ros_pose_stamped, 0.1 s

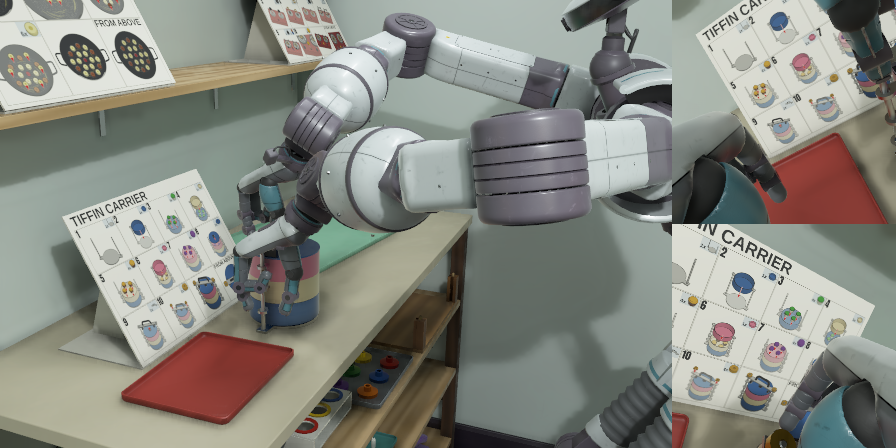R 736 153 198, 0 0 -100, 87 -49 0, 19, tips 21 31 153, 23 86 155, 8 53 92. L 673 314 136, 0 1 -100, -100 0 0, 28, tips 21 -25 153, 22 -91 155, 9 -54 93. Base. Camera 280 1416 635, 23 -93 -29, -97 -24 1
right_pose: {position: {x: 0.7359, y: 0.1531, z: 0.1984}, orientation: {x: 0.864, y: 0.503, z: 0.000, w: 0.001}}
right_gripper: {position: 0.0186}
right_thumb: {thumb_x: 0.0213, thumb_y: 0.0305, thumb_z: 0.1530}
right_index: {index_x: 0.0227, index_y: 0.0856, index_z: 0.1550}
right_middle: {middle_x: 0.0084, middle_y: 0.0535, middle_z: 0.0920}
left_pose: {position: {x: 0.6731, y: 0.3136, z: 0.1357}, orientation: {x: -0.709, y: 0.706, z: 0.001, w: 0.004}}
left_gripper: {position: 0.0276}
left_thumb: {thumb_x: 0.0213, thumb_y: -0.0247, thumb_z: 0.1533}
left_index: {index_x: 0.0223, index_y: -0.0911, index_z: 0.1547}
left_middle: {middle_x: 0.0087, middle_y: -0.0544, middle_z: 0.0925}
base: {forward: 0.0000, left: 0.0000, turn_left: 0.000}

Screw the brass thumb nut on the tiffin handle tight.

right_pose: {position: {x: 0.7369, y: 0.1516, z: 0.1984}, orientation: {x: 0.744, y: 0.668, z: -0.001, w: -0.004}}
right_gripper: {position: 0.0188}
right_thumb: {thumb_x: 0.0215, thumb_y: 0.0304, thumb_z: 0.1530}
right_index: {index_x: 0.0226, index_y: 0.0853, index_z: 0.1550}
right_middle: {middle_x: 0.0084, middle_y: 0.0545, middle_z: 0.0930}
left_pose: {position: {x: 0.6732, y: 0.3136, z: 0.1355}, orientation: {x: -0.709, y: 0.705, z: 0.002, w: 0.004}}
left_gripper: {position: 0.0277}
left_thumb: {thumb_x: 0.0210, thumb_y: -0.0244, thumb_z: 0.1532}
left_index: {index_x: 0.0222, index_y: -0.0911, index_z: 0.1547}
left_middle: {middle_x: 0.0086, middle_y: -0.0544, middle_z: 0.0924}
base: {forward: -0.0002, left: 0.0000, turn_left: 0.000}
